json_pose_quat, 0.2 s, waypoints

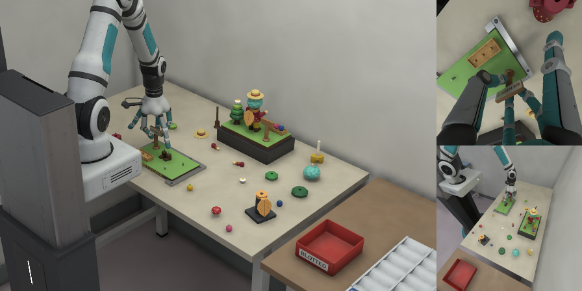R 483 192 74, 0 -1 -100, 100 -1 0, 21, tips 0 -19 146, 96 -31 142, 11 15 146, -10 14 146, -92 -30 143. Base. Camera -803 -1252 1176, 64 57 -51, 67 -74 2
{"arm": {"position": [0.483, 0.192, 0.074], "rotation": [0.002, 0.710, 0.704, -0.003], "gripper": 0.021, "thumb": [0.000, -0.019, 0.146], "index": [0.096, -0.031, 0.142], "middle": [0.011, 0.015, 0.146], "ring": [-0.010, 0.014, 0.146], "little": [-0.092, -0.030, 0.143]}, "base": [0.000, 0.000, 0.000]}

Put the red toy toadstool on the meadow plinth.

{"arm": {"position": [0.483, 0.192, 0.112], "gripper": 0.043, "thumb": [0.000, -0.031, 0.146], "index": [0.108, -0.035, 0.133], "middle": [0.018, 0.025, 0.146], "ring": [-0.018, 0.024, 0.146], "little": [-0.106, -0.034, 0.136]}}
